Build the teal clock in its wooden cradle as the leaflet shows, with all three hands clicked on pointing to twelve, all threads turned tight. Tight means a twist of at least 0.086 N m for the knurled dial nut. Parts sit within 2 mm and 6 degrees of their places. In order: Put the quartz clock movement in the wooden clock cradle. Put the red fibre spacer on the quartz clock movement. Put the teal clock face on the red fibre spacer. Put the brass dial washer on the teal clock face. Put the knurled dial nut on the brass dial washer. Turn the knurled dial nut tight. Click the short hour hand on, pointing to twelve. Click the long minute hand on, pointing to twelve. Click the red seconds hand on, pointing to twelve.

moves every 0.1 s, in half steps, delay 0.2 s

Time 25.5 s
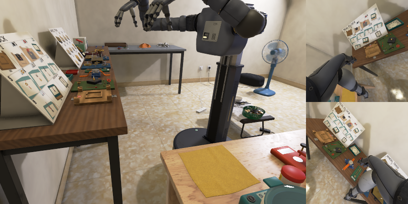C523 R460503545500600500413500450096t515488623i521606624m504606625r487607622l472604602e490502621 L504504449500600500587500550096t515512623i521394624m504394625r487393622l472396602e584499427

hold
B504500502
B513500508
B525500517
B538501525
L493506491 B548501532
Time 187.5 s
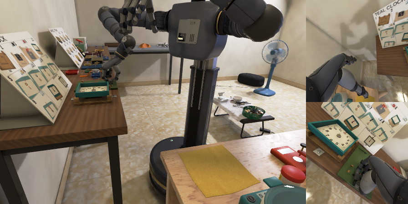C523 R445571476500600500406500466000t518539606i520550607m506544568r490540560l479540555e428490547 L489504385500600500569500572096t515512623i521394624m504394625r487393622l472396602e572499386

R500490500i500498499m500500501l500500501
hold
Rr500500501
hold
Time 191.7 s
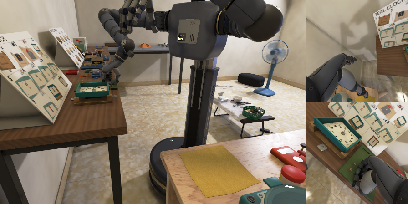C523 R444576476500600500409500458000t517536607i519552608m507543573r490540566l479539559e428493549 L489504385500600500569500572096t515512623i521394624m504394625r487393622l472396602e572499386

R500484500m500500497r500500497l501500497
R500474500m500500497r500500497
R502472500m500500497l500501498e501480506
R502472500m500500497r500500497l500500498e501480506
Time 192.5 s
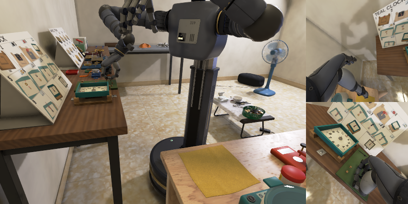C523 R445568476500600500409500458000t518536607i520552607m507543566r490540559l479540553e429488551 L489504385500600500569500572096t515512623i521394624m504394625r487393622l472396602e572499386

Ri500497499m500501499r500501499l500501499
hold
R496500500500508500500
R488500497500522500500
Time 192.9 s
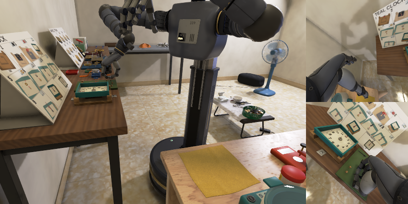C523 R445567476500600500409500458000t518536607i520552608m507544564r490542558l478541552e429488551 L489504385500600500569500572096t515512623i521394624m504394625r487393622l472396602e572499386

R481500492500532500500
R479500490500536500500
R479500492500538500500
R478500494500538502500
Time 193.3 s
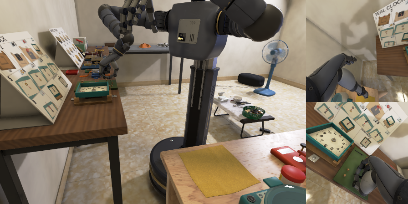C523 R441567475501600500402501478000t518536607i519552608m507544564r490542558l478541552e429488546 L489504385500600500569500572096t515512623i521394624m504394625r487393622l472396602e572499386

R477500492500536502500
R479502492502536500500
R481504492502538500500
R480504494500538500500
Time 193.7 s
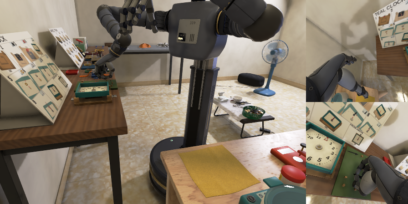C523 R436568474500600500400500506000t518536607i519552608m507544564r490542558l478541552e429489539 L489504385500600500569500572096t515512623i521394624m504394625r487393622l472396602e572499386

R480504494500536500500
R482504494500536500500
R484504495500536502500
R486506495500536500500
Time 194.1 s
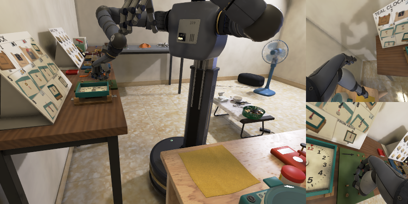C523 R432569472500600500406500534000t518536607i519552608m507544564r490542558l478541552e429491533 L489504385500600500569500572096t515512623i521394624m504394625r487393622l472396602e572499386

R488508495500538500500
R490508497500538500500e504504476
R490508497500536500500
R490506497500536500500
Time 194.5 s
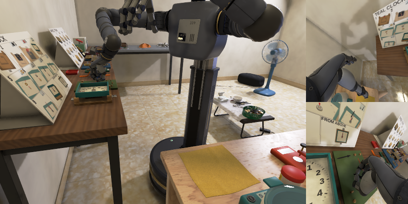C523 R430570471500600500417500556000t518536607i519552608m507544564r490542558l478541552e430493529 L489504385500600500569500572096t515512623i521394624m504394625r487393622l472396602e572499386

R492510497500536500500
R494510497500536500500e506498476
R496512498500534500500e506496476
R496514498500528500500e506500480
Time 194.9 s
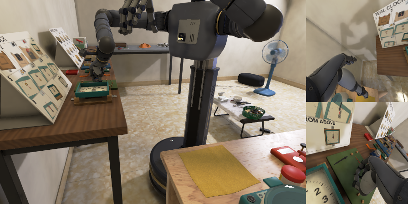C523 R428572471500600500435500576000t518536607i519552608m507544564r490542558l478541552e431495524 L489504385500600500569500572096t515512623i521394624m504394625r487393622l472396602e572499386

R498516500500520500500e503512488
R498512500e500512498
R498508502e500504498 Le500496500
hold
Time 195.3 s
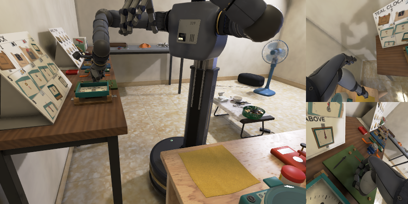C523 R427575470500600500450500587000t518536607i519552608m507544564r490542558l478541552e432496520 L489504385500600500569500572096t515512623i521394624m504394625r487393622l472396602e572499386

hold
hold
hold
Rt500503498i500498499
Rt499500500i500499500
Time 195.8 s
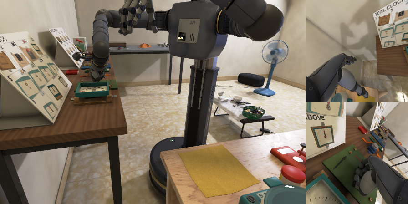C523 R427576470500600500450500587000t518536607i519552608m507544564r490542558l478541552e432496520 L489504385500600500569500572096t515512623i521394624m504394625r487393622l472396602e572499386

Rt500498500i500502500
Rt500497500i500503500
Rt501495500i500505500
Rt500491502i499511500m500499504r500499503l500498502
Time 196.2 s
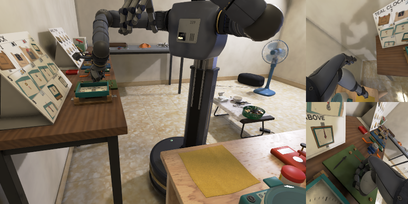C523 R427576470500600500450500587000t517535607i519552608m507544564r490542558l478541552e432496520 L489504385500600500569500572096t515512623i521394624m504394625r487393622l472396602e572499386

Rt500496500m500499507r500497503l500499503
Ri499506500m500499507r500499506l500500504
Ri499502500m500500505l500500503
Rm499500503l500500503
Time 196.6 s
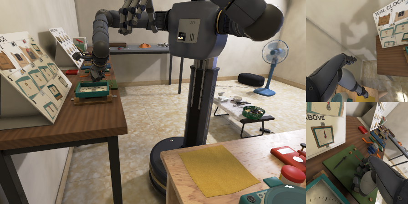C523 R427576470500600500450500587010t517528607i518564608m507543569r490539560l478540554e432496520 L489504385500600500569500572096t515512623i521394624m504394625r487393622l472396602e572499386

Rr500500502
Rm500500501r500500502
hold
Rl501499502
hold
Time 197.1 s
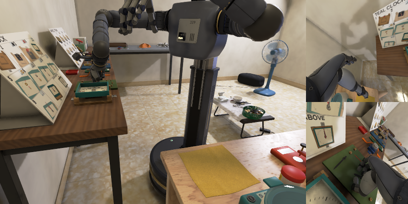C523 R427576470500600500450500587010t517529607i518565608m506543573r490540566l478540559e432496520 L489504385500600500569500572096t515512623i521394624m504394625r487393622l472396602e572499386

R502492500l501499501
R504480500500496500500m500500501
R510474505500492500500
R519476512500490500500
R525486516500490500500
R521498514500494500500
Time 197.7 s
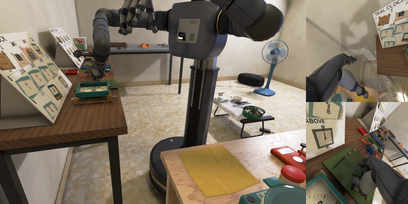C523 R429572471500600500447500585010t517529607i518565608m506543574r490540566l479539560e431493522 L489504385500600500569500572096t515512623i521394624m504394625r487393622l472396602e572499386

R513504507500496500500
R506502503
R502500500
hold
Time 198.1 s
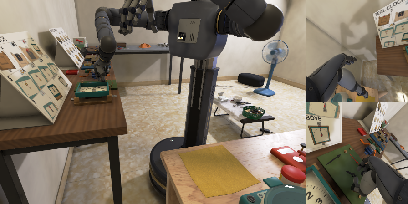C523 R432571473500600500443500582010t517529607i518565608m506543574r490540566l479539560e431493524 L489504385500600500569500572096t515512623i521394624m504394625r487393622l472396602e572499386

hold
R500510504
R498518504
R498520504
R498518502
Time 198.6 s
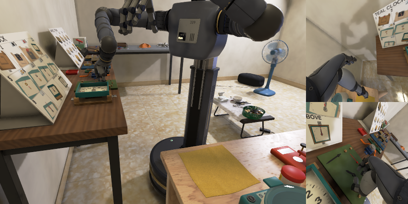C523 R432573474500600500443500582010t517529607i518565608m506543574r490540566l479539560e431494524 L489504385500600500569500572096t515512623i521394624m504394625r487393622l472396602e572499386

R500514500
R500510500
hold
hold
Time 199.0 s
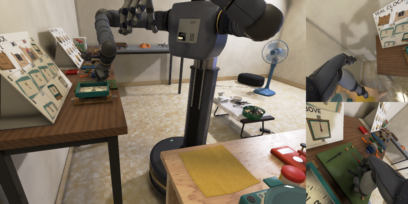C523 R432576474500600500443500582010t517529607i518565608m506543574r490540566l479539560e431496523 L489504385500600500569500572096t515512623i521394624m504394625r487393622l472396602e572499386

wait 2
Rt500504499i500496500
Rt500505499i500495500
hold
Rt500502500i500495500
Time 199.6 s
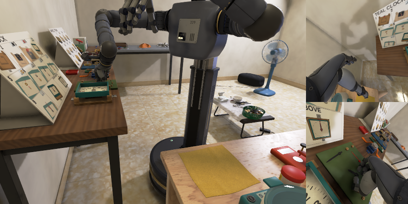C523 R432576474500600500443500582006t517532606i518562608m506543574r490540566l479539560e431496523 L489504385500600500569500572096t515512623i521394624m504394625r487393622l472396602e572499386

Rt500501500i501495500
Rt500502500i501495500
Rt500503500i500495500
Rt500498500i500499500
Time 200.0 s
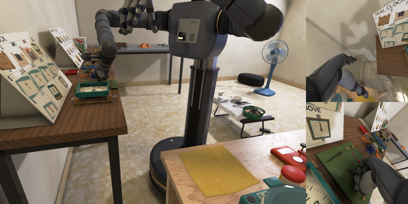C523 R432576474500600500443500582001t517534606i519558608m506543574r490540566l479539560e431496523 L489504385500600500569500572096t515512623i521394624m504394625r487393622l472396602e572499386

Rt501502499i501497498m500501499r500500499l500500499
Rt501503498m500500497r500500498l500500498
R500500500i500497499r500500497l500500497
R500490500t500503499m500500497
R500480500i500496499r500501498l500501498
